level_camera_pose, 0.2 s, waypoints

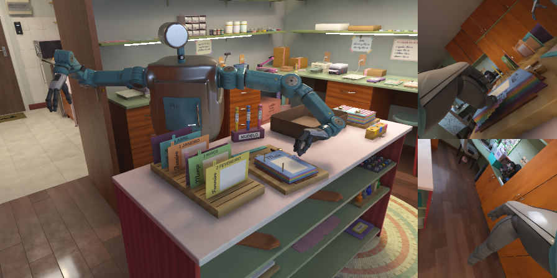R -668 336 1262, 0 100 0, -17 0 -99, 96, tips 15 -12 123, 21 106 124, 4 106 125. L 356 508 1082, -58 70 -42, 57 71 41, 18, tips 15 -31 124, 21 -63 125, 4 -63 125. Base. Camera 1385, -1 38 93, 100 3 0
R333584566500600500483500401096t500500500i500500500m500500500 L589627520442570458557571541018t500500500i500500500m500500500 B500500500

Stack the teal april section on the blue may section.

L584624518447568449549573547018
